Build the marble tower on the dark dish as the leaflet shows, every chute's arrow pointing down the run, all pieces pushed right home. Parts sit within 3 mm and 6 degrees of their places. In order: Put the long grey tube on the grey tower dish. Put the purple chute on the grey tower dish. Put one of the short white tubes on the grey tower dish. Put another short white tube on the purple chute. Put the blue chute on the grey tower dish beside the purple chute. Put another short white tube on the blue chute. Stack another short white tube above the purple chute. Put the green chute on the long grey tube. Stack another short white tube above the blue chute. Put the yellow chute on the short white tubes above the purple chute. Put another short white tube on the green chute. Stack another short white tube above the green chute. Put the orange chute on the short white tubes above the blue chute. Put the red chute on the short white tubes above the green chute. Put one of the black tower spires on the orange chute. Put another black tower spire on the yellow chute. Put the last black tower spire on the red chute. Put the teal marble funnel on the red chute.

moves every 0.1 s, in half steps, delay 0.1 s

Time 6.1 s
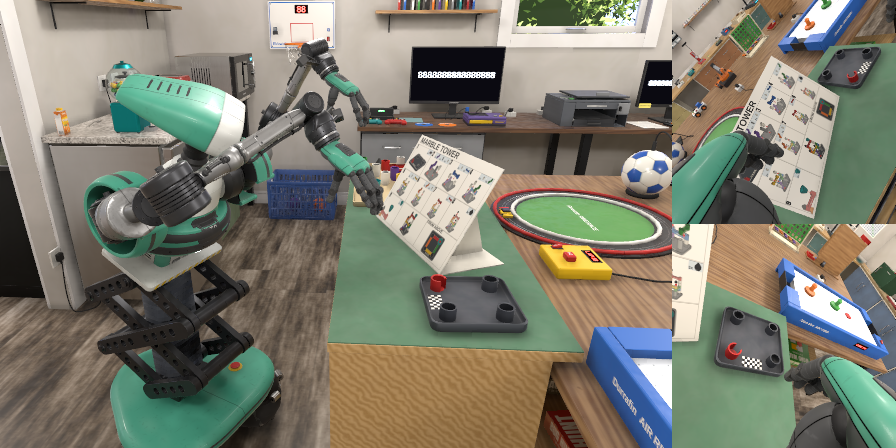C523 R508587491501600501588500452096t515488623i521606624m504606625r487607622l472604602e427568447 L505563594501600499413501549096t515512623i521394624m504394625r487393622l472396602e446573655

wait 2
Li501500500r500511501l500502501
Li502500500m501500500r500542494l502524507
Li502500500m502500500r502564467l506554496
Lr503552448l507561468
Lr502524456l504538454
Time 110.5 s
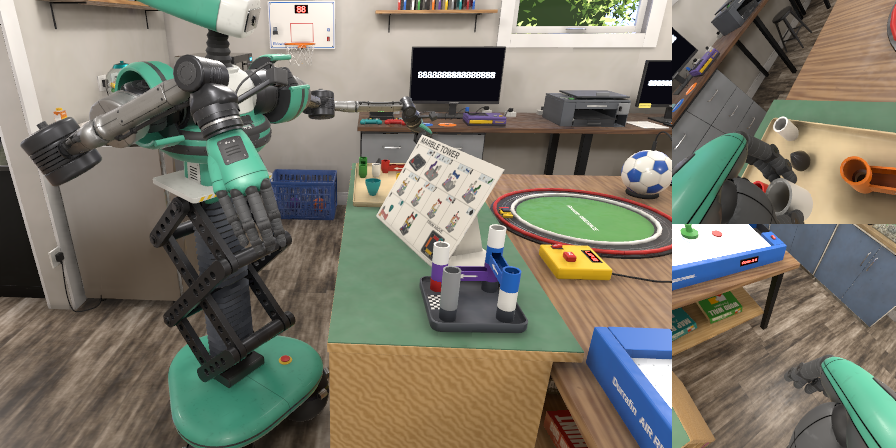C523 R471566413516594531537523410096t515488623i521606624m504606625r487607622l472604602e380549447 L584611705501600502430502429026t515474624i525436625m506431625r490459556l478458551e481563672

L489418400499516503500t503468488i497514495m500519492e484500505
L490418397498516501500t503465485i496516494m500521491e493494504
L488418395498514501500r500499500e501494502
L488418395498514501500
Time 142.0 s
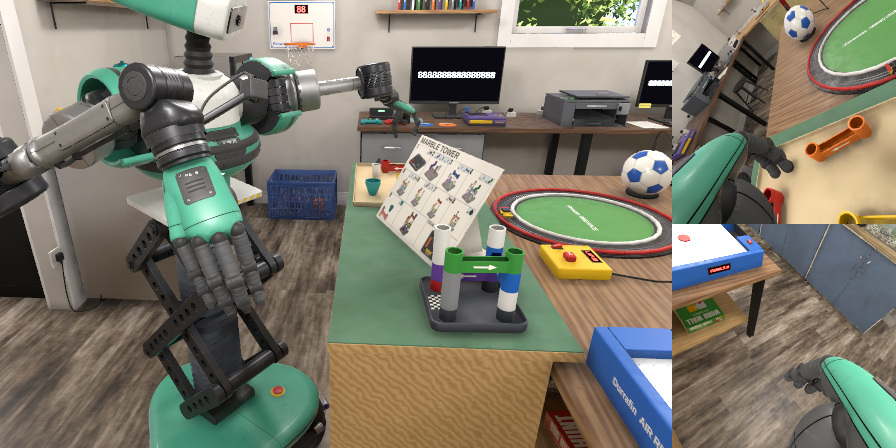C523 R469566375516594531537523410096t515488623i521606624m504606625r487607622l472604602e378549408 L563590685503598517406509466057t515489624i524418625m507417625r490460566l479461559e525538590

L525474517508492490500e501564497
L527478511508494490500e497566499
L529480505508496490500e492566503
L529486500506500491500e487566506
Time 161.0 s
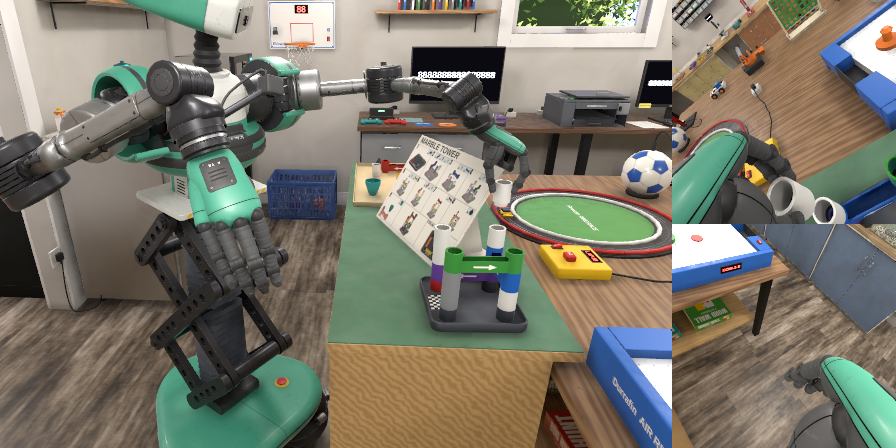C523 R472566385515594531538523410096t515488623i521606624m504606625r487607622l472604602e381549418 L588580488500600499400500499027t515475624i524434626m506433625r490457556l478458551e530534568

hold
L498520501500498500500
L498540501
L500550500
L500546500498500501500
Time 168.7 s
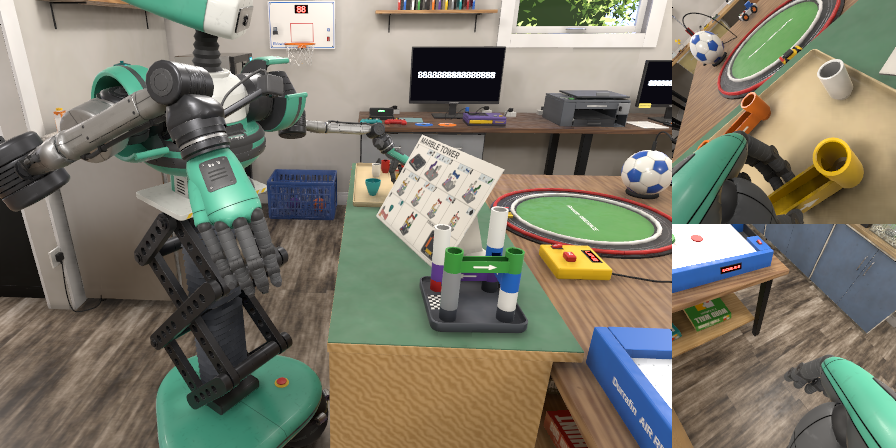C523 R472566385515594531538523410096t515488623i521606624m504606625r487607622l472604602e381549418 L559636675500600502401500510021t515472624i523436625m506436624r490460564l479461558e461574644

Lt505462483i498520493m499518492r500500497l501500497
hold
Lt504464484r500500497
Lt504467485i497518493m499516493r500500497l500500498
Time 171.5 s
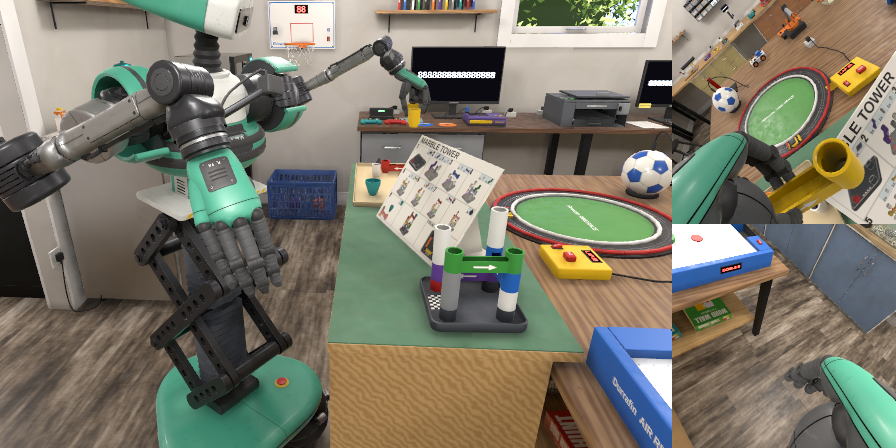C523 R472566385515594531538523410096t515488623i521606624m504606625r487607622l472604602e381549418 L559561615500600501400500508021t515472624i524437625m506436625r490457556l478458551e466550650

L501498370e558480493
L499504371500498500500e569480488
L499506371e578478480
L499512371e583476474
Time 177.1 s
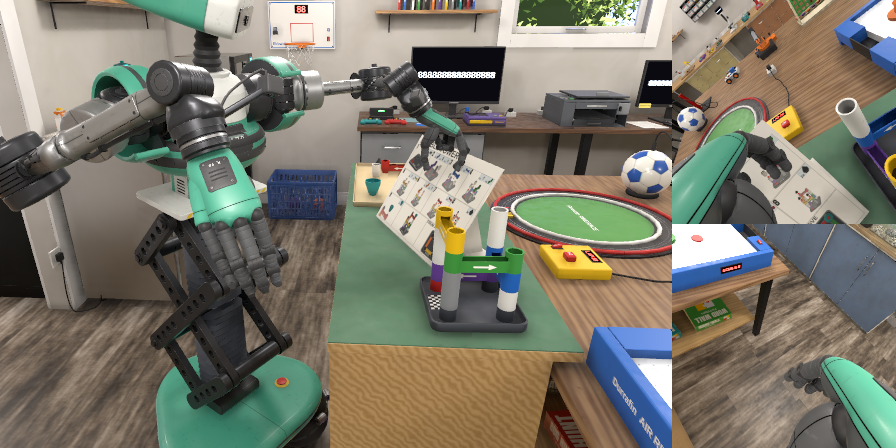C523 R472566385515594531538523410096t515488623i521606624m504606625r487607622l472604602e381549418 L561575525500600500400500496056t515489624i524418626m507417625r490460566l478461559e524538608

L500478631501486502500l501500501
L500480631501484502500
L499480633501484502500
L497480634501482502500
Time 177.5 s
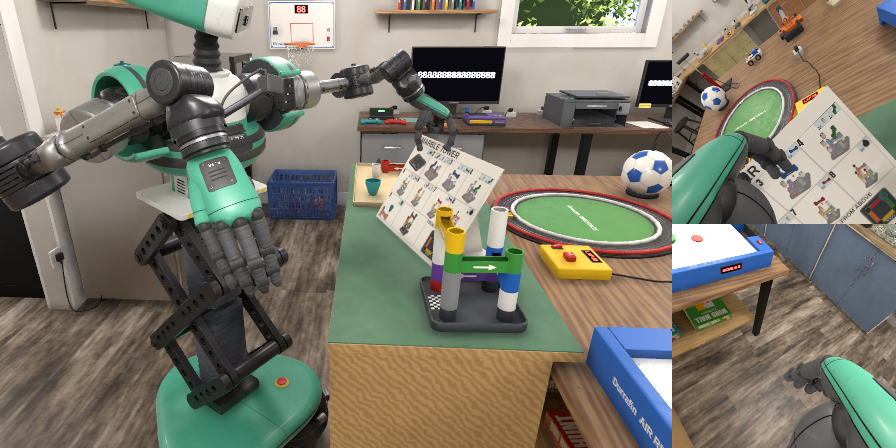C523 R472566385515594531538523410096t515488623i521606624m504606625r487607622l472604602e381549418 L561570554500600500401500485056t515489624i524418626m507417625r490460566l479461560e509539630

L496482632503480501500e421514569
L495490630503478501500e415520561
L492500630500478500500e408522553
L490502631500476500500
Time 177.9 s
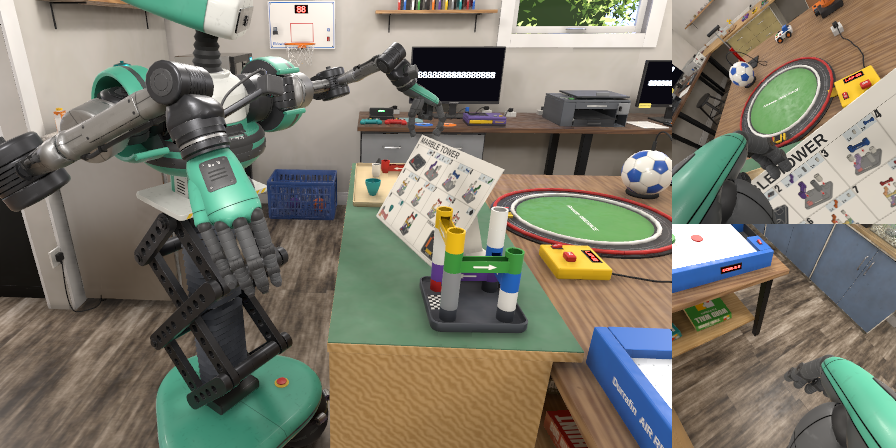C523 R472566385515594531538523410096t515488623i521606624m504606625r487607622l472604602e381549418 L560568583500600501405500469056t515489624i524418626m507417625r490460566l479461560e490543644

L490502631501476502500
L489504632501474502500
L488506630500472500500e421514518
L488510628502472499500e433518511
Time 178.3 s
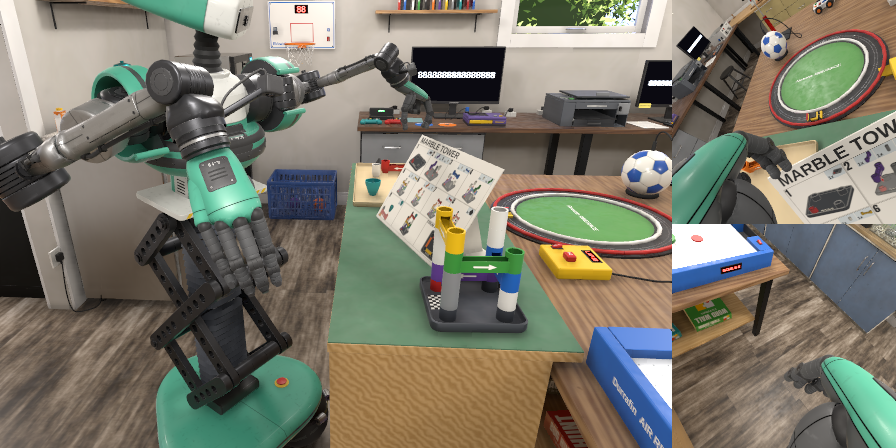C523 R472566385515594531538523410096t515488623i521606624m504606625r487607622l472604602e382550418 L558568612500600500413500451056t515489624i524418626m507417625r490460566l479461560e471546650

L487518626503472501500
L487538621501472502500
L486556617500472500500
L484562614502472499500e451512499
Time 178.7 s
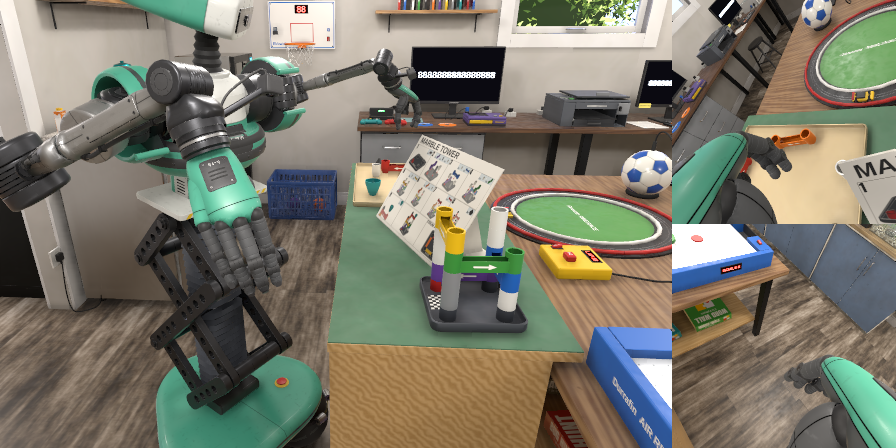C523 R472566385515594531538523410096t515488623i521606624m504606625r487607622l472604602e382549418 L555576639499600501425500434056t515489624i524418626m507417625r490460566l479461560e458548651

L484562614502470499500e460516498
L485564613502470499500
L484564614502468499500
L482564615502468499500
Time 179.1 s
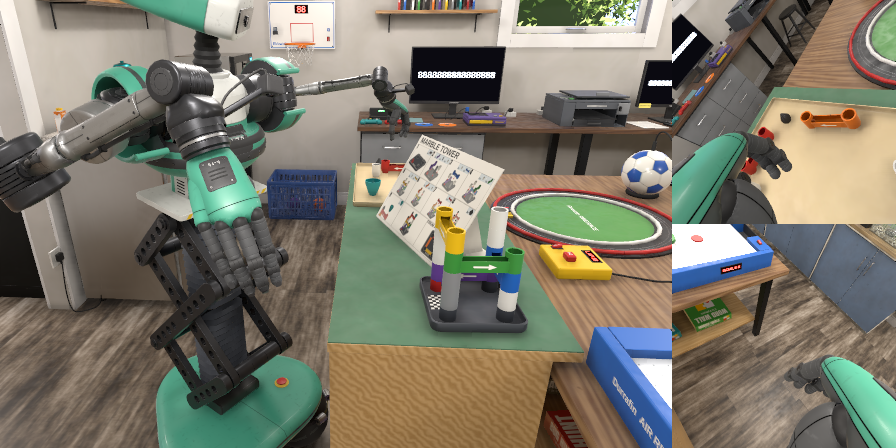C523 R472566385515594531538523410096t515488623i521606624m504606625r487607622l472604602e382550418 L551590665499600501442500419056t515489624i524418626m507417625r490460566l479461560e451551650

L483562612502468499500
L483562612502466499500e509514499
L483562612502466499500e521522498
L483562612502466499500
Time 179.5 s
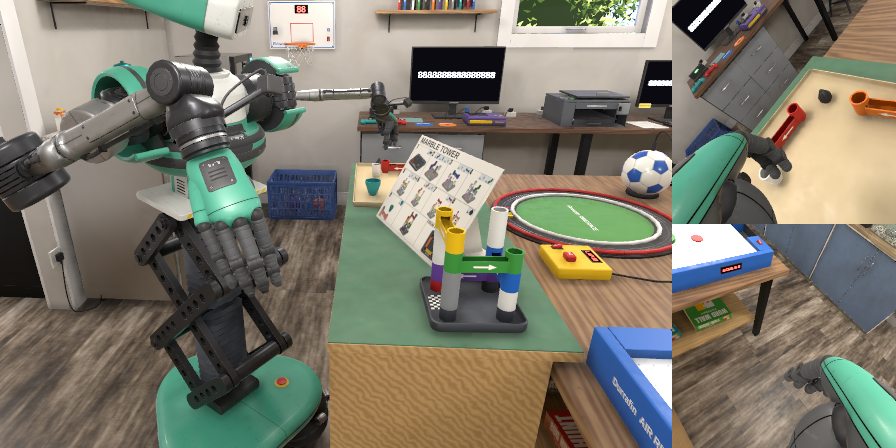C523 R472566385515594531538523410096t515488623i521606624m504606625r487607622l472604602e381549418 L547603690499600501464501407056t515489624i524418626m507417625r490460566l479461560e453554650

L481562613502464499500
L482558608502466499500
L483554602502468499500
L486548591503470498500
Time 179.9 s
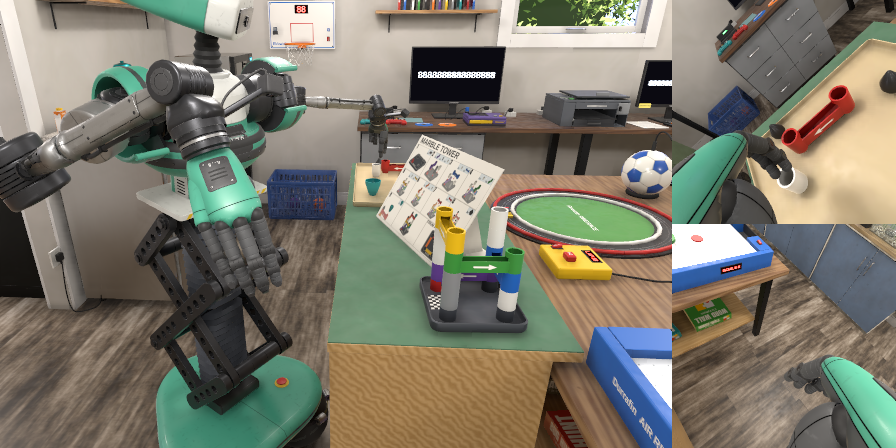C523 R472566385515594531538523410096t515488623i521606624m504606625r487607622l472604602e382550418 L542616714499600500489500401056t515489624i524418626m507417625r490460566l479461560e464556649

L487540575503474498500
L494520542502484499500
L502504513
hold
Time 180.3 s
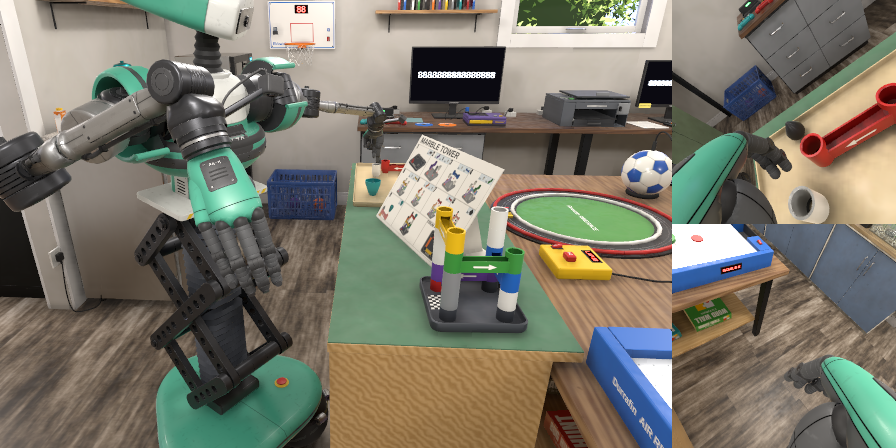C523 R473566385515594531538523410096t515488623i521606624m504606625r487607622l472604602e382550418 L540622724500600500501500400056t515489624i524418626m507417625r490460566l479461560e473558648

hold
hold
hold
L500528500502500499500t500494500i499506500m500505500
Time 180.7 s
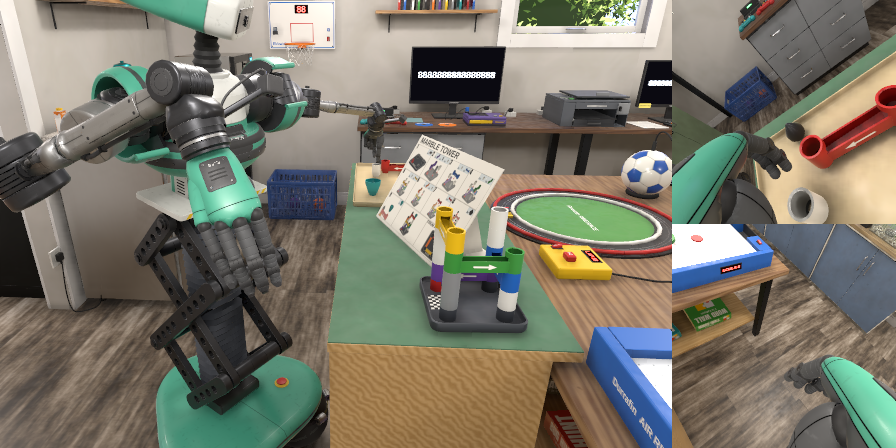C523 R472566385515594531538523410096t515488623i521606624m504606625r487607622l472604602e382550418 L540622724500600501501501400056t515489624i524418626m507417625r490460566l479461560e473558648

L497554499t500488500i499511500m500511500
L497552499t500488500i500512500m500512500
L500534500500498500500t500489500i500512500m500511500
L502516499t500491500i500506500
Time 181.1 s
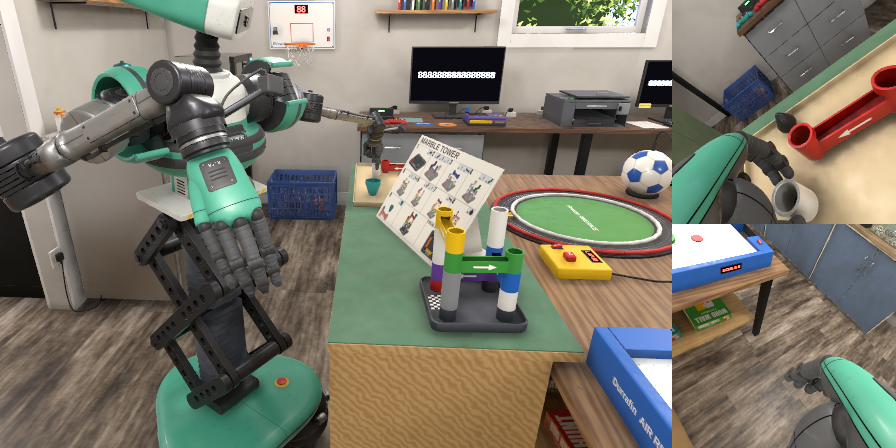C523 R472566385515594531538523410096t515488623i521606624m504606625r487607622l472604602e382550418 L539632724500600502502502400032t515477624i524430626m506430625r490460566l479461560e475562646

Lt500503500i500501500m500504500
Lt501494498i499505498m500503499l500500499
Lt503477493i498513496m499510496r500500497l500500498
Lt503469490i498516495m499512495l500500497
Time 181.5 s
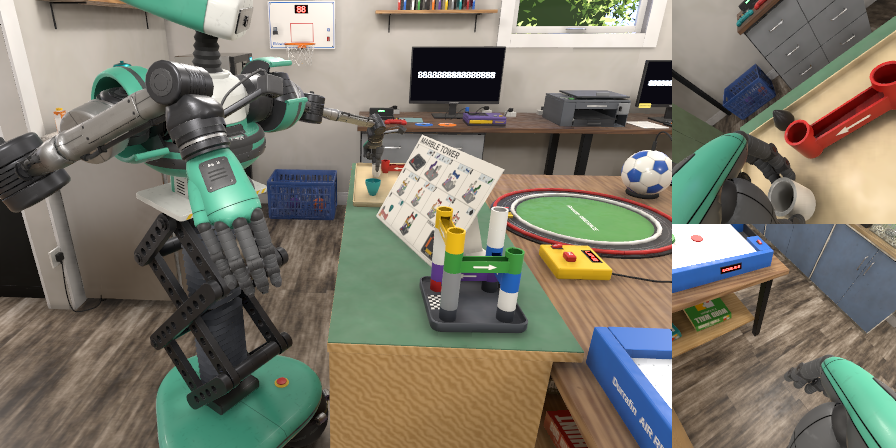C523 R472566385515594531538523410096t515488623i521606624m504606625r487607622l472604602e382550418 L539632724500600502502502400029t515477624i524433625m506432625r490460566l479461559e476562646

Lr500500497
L498496501t503470490i498517495m500513495r500500497l501500498
L498478501r500500497l501499498
L501458494500502500500t503469489m500514495r500500497l501499498
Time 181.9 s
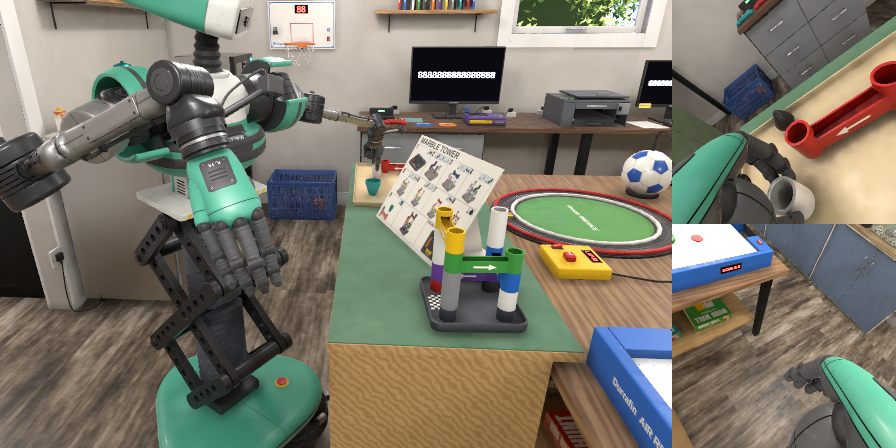C523 R472566385515594531538523410096t515488623i521606624m504606625r487607622l472604602e382550418 L539631724500600502502502400027t515475624i524433625m506433624r490460562l479460556e475561646

L510438467500514500500i497517495r500500497l500500498
L518424440500526500500t503466487i497519494m500515494l500500498
L523418418500536500500t504462484i497521493m500517493r500499497l500500498
L527418403500542500500t504461483i497522492m499518492l500499498e436480508
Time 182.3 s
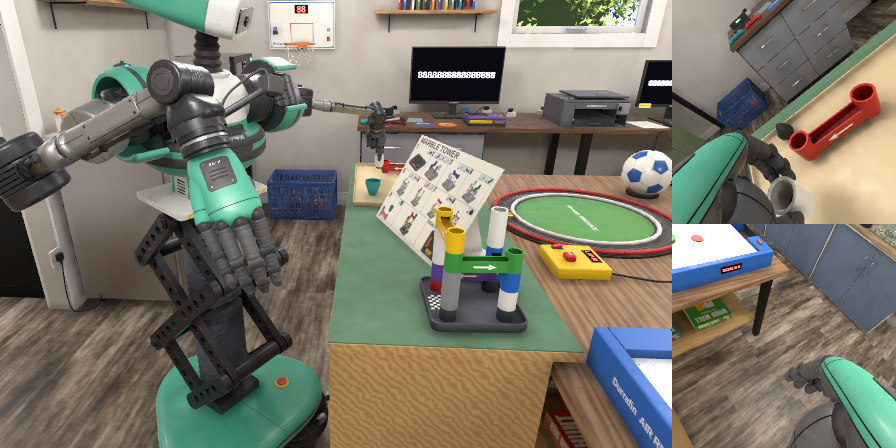C523 R472566385515594531538523410096t515488623i521606624m504606625r487607622l472604602e382550418 L543615713500600502485502401027t515475624i524433625m506433625r490460559l479460553e462555650

L528420398498542501500m499518492l500499498e448486505
L528420398498542501500r499499499
L528422398498542501500
L530424396498542501500t504463485i497521493r500499499l500499499
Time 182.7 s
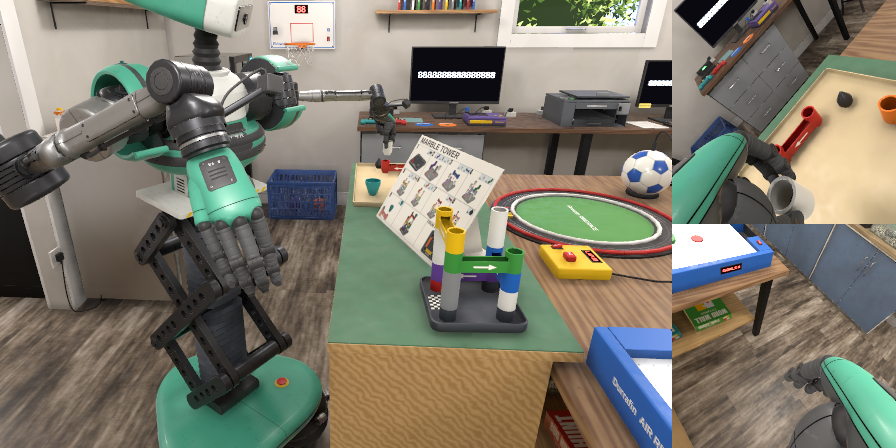C523 R472566385515594531538523410096t515488623i521606624m504606625r487607622l472604602e381549418 L549598690501600503455503411027t515475624i524433625m506433625r490459557l478459551e453551650

L531422394498542501500t503465486i497520493m500517493r500499499
L529422395498542501500e503492501
L527422396497540499500t503467488i497519494m500515494r500499499
L526424394497540499500t503468488i497518494
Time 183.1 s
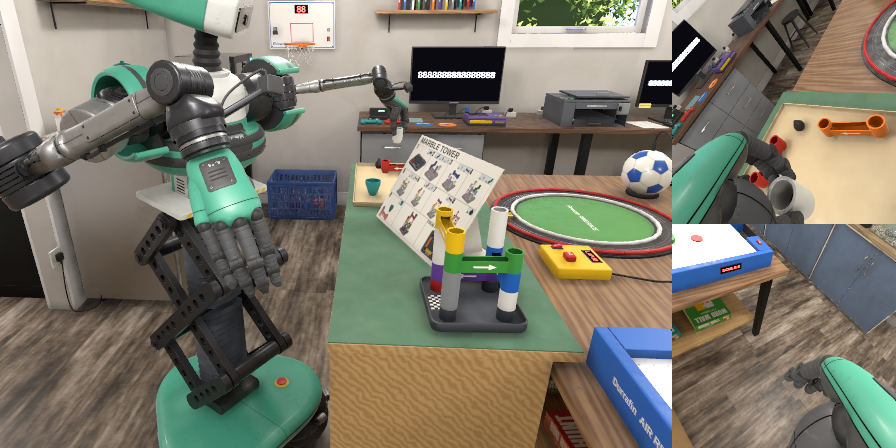C523 R472566385515594531538523410096t515488623i521606624m504606625r487607622l472604602e382550418 L555581667501600503430503428027t515475624i524433625m506433625r490458556l478458551e453549650

L528422393498538501500t503469488m500514494
L526422394498538501500t502470489
L526422394498538501500e552492499
L528428393498536501500t503468488m500515494e558494498
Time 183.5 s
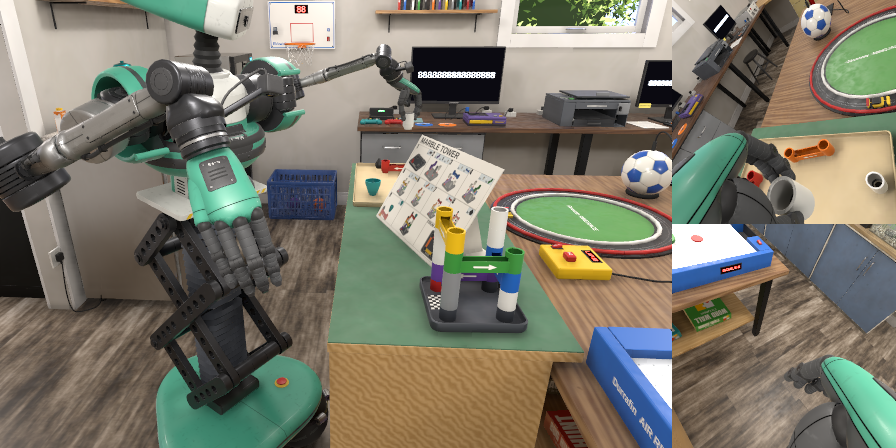C523 R472566385515594531538523410096t515488623i521606624m504606625r487607622l472604602e382550418 L561565644501600502413502451027t515475624i524433625m506433625r490457555l478458551e461546651

L528456383498538501500e557496496
L528486376498540501500i498519494
L529498373498540501500
L528502371498540501500
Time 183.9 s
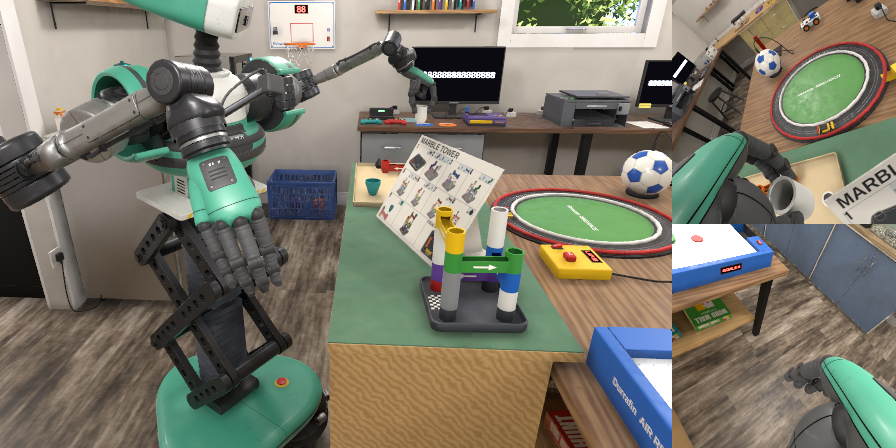C523 R472566385515594531538523410096t515488623i521606624m504606625r487607622l472604602e382549418 L567559617501600502402501478027t515475624i525433625m507433625r490457555l478458551e473544649

L527502370498538501500
L527502370500536500500
L525502371499534498500t503469489i496517494m499514494
L524502372497532499500
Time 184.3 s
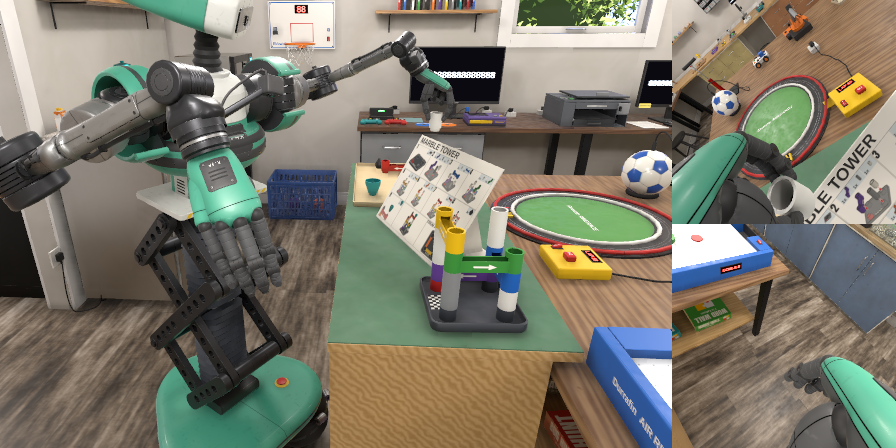C523 R472566385515594531538523410096t515488623i521606624m504606625r487607622l472604602e381549418 L573560588500600501400500506027t515475624i525433625m507433625r490457555l478458551e489541644

L522502370497532499500
L522504370499530498500
L522504370500528500500t503468488i498518494m499515494
L522504370500526500500
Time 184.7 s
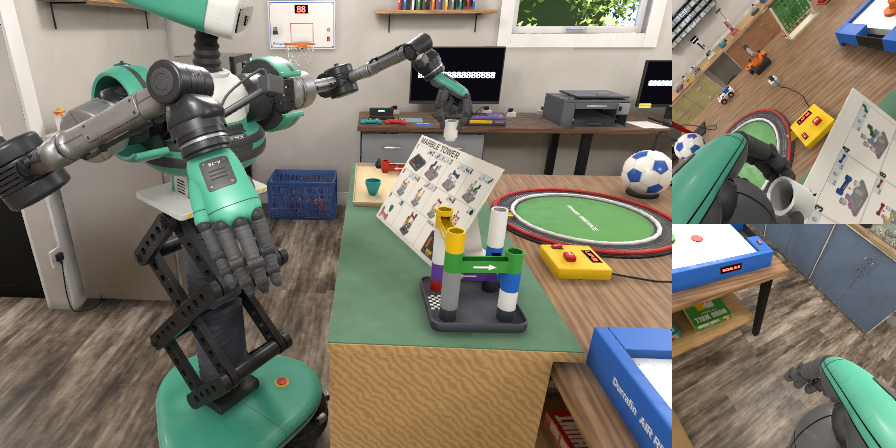C523 R472566385515594531538523410096t515488623i521606624m504606625r487607622l472604602e381549418 L578561560500600501404499529027t515475624i524433625m506433625r490457555l478458551e506539632

L520506370499524498500t503467487
L518508371499524498500i497518494e564494422
L516516372499522498500e556494418
L517520374499520498500e549494415
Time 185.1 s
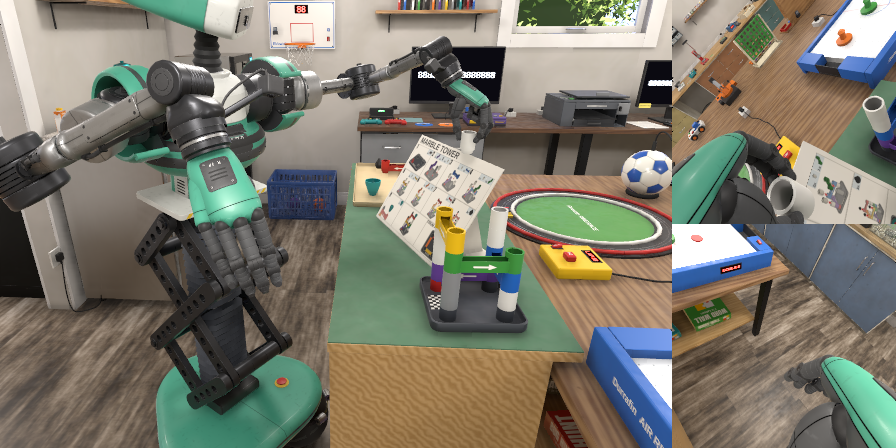C523 R472566385515594531538523410096t515488623i521606624m504606625r487607622l472604602e381549418 L582564531500600501411499546027t515475624i524433625m505433625r490457555l478458551e521538614

L516526375499518498500i497519494
L515526373499516498500
L515528373499514498500
L513530374497512499500
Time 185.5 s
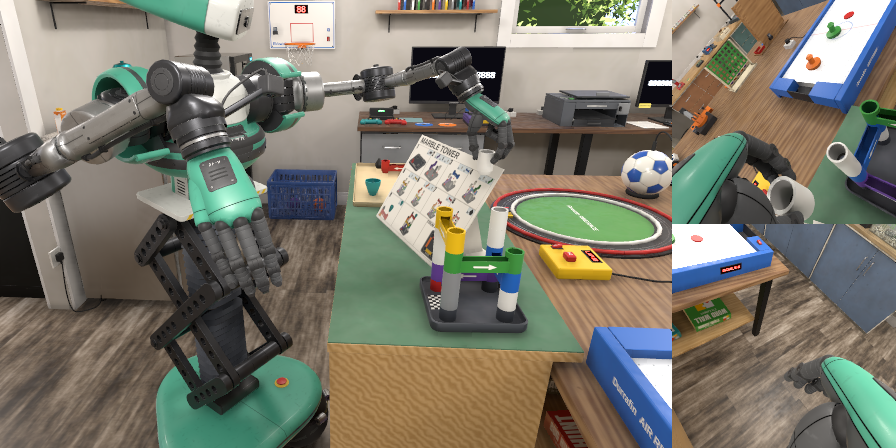C523 R472566385515594531538523410096t515488623i521606624m504606625r487607622l472604602e382550418 L585570503499600501418499557027t515475624i524433626m505433625r490457555l478458551e529538592

L512530372497508499500
L512530372498506497500
L510530376499506496500e490500380
L508530385499504498500
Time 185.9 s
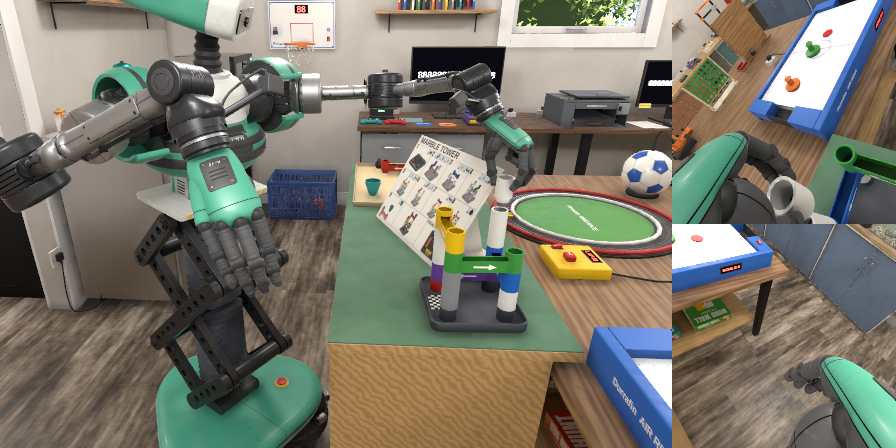C523 R473566385515594531538523410096t515488623i521606624m504606625r487607622l472604602e382550418 L586578475499600501422499562027t515475624i524433626m505433625r490457555l478458551e530539566

L509522401499502498500t503468488i497518494
L506520422
L506510458
L505502489
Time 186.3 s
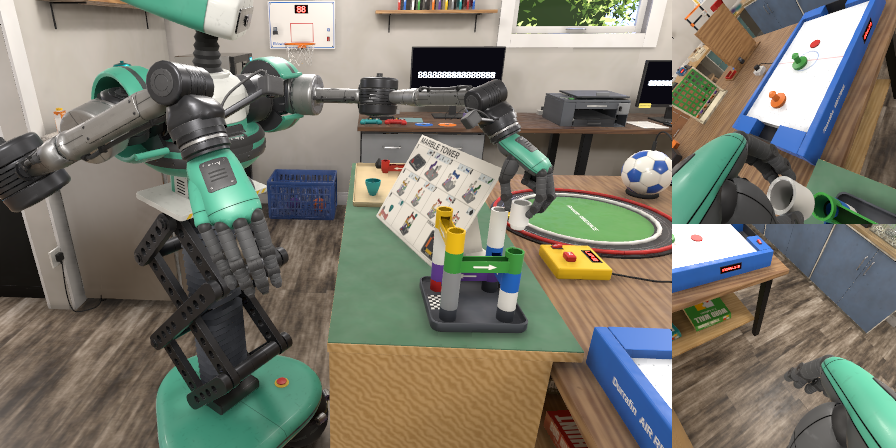C523 R472566385515594531538523410096t515488623i521606624m504606625r487607622l472604602e382550418 L586583457498600501422498563027t515475624i524433626m505433625r490457555l478458551e523540545

L505498504
hold
L501498502499500498500
hold
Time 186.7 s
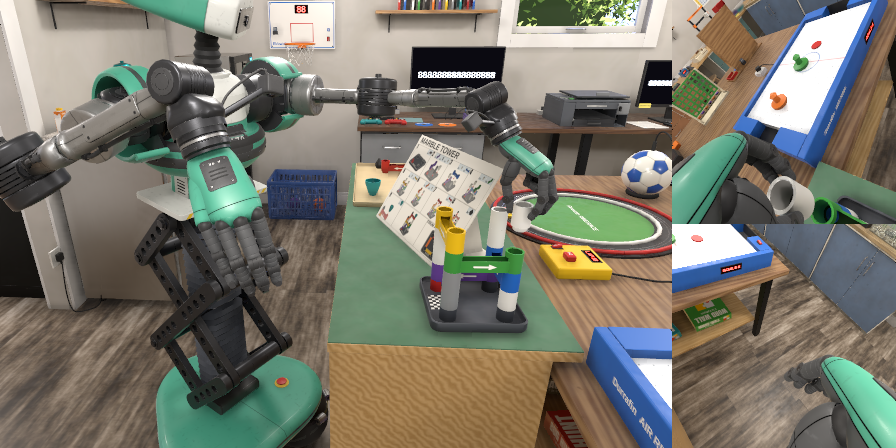C523 R472566385515594531538523410096t515488623i521606624m504606625r487607622l472604602e382549418 L587582458499600500422500563027t515475624i524433626m505433625r490457555l478458551e523540545

L499510503497500499500
L499526506496500501500
L499536506496500501500
L498540504
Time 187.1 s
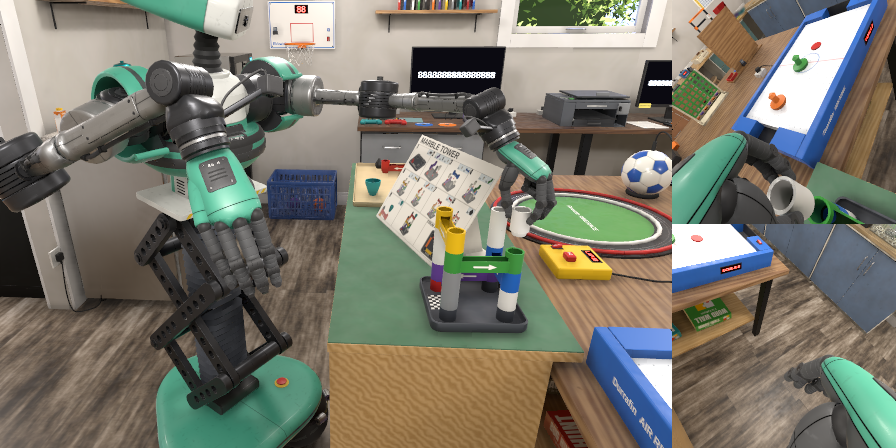C523 R472566385515594531538523410096t515488623i521606624m504606625r487607622l472604602e382550418 L587587458499600498422501563027t515475624i524433626m505433625r490457555l478458551e525543548

L499538503498500501500
L498532501
L500524500
L500520500
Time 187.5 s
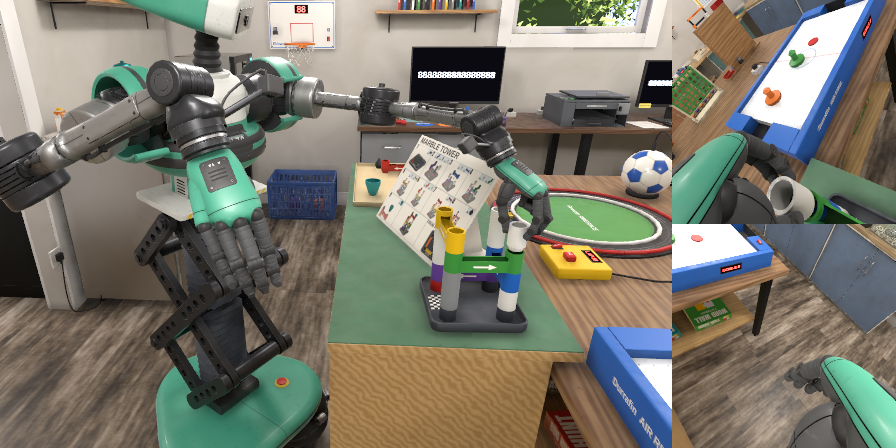C523 R472566385515594531538523410096t515488623i521606624m504606625r487607622l472604602e382550418 L587594459499600497422501563027t515475624i524433626m505433625r490457555l478458551e525546549

L500516500
L500512500
hold
hold
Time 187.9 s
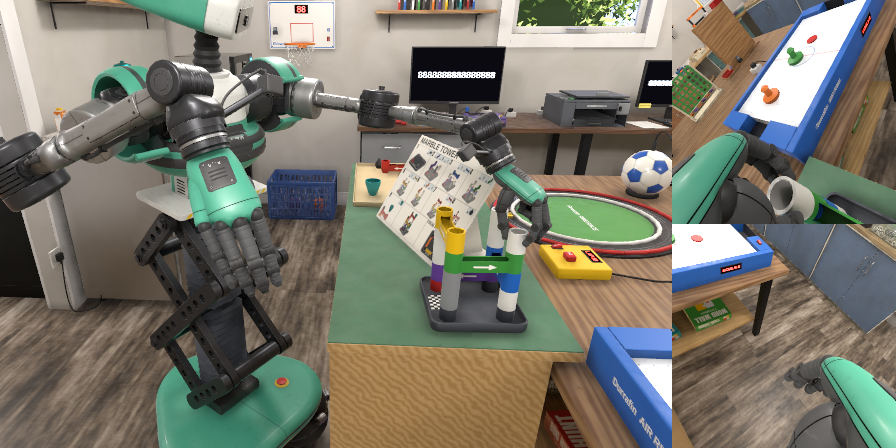C523 R472566385515594531538523410096t515488623i521606624m504606625r487607622l472604602e382549418 L587597459499600497422501563027t515475624i524433626m505433625r490457555l478458551e525547549

L500506500
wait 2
L501504502t501483495i498510497m501508497
Lt500501500i500501500m500501500
L500502500i500499500m500499500
L498500501t500501500i500498500m499498500
L498498501t500501500i500498500m500498500
L501494502t500502500i500497500m500497500
